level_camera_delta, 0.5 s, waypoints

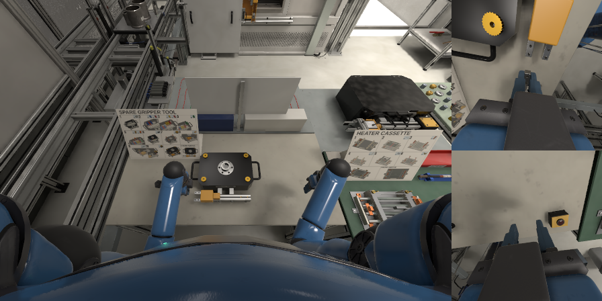R 399 775 268, 0 100 0, 100 0 0, 40. L -191 801 271, -1 100 0, 0 0 -100, 12. Base. Head 0 58. Camera 906, 0 85 53, 100 0 0

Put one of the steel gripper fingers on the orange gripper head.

R500500500 L548503503500500499488 B500500500 E500500
